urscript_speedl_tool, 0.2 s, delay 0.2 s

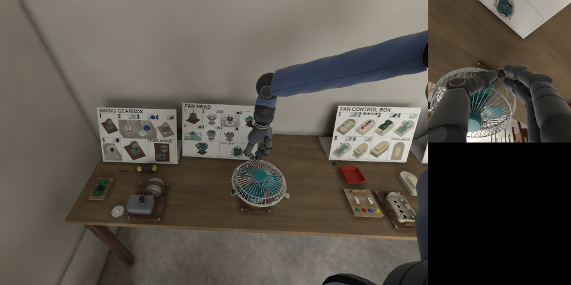R 193 716 631, 2 100 0, 89 -2 46, 12, tips 0 -17 176, 15 17 178, -15 18 178. Base. Camera 888, 0 71 71, 100 0 0

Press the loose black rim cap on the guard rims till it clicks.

speedl(in_tool([-0.001, 0.001, -0.033, 0.00, 0.00, 0.00]), a=5)
rq_move(223)
set_thumb([0.000, 0.000, 0.000])
set_index([0.000, 0.000, 0.000])
set_middle([0.000, 0.000, 0.000])
set_base([0.000, 0.000, 0.00])
